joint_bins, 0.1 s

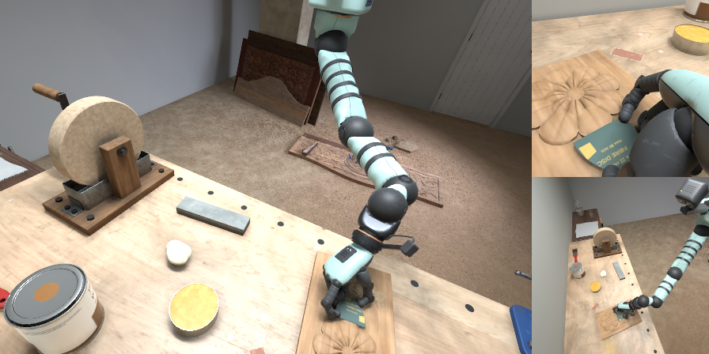R joints -36 58 38 53 -50 39, 702 328 899, 33 37 -87, 69 -72 -4, 30, tips 17 16 108, 24 77 109, 5 45 64, -12 43 57, -28 39 52. Torso joints 212. Base. Camera 1049 245 1439, -74 -30 -61, -45 89 11

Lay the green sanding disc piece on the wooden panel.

128 127 131 130 127 125 83 128 127 128 128 128 129 128 128 128 128 128 128 128 128 128 128 128 128 128
